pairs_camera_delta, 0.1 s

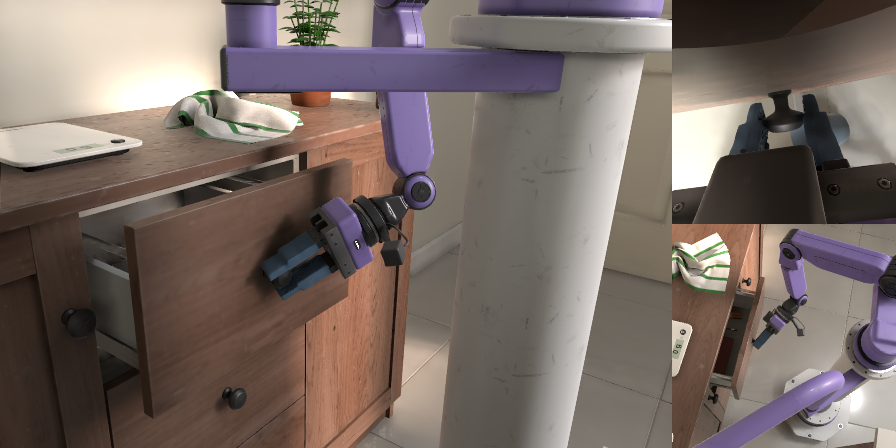R -74 71 746, -83 53 -15, 29 66 69, 34. Camera 980, 2 -94 -34

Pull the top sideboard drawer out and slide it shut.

position x=+30 y=+8 z=-20 rotation rx=-0.2 ry=-0.2 rz=-0.3 grip=-34
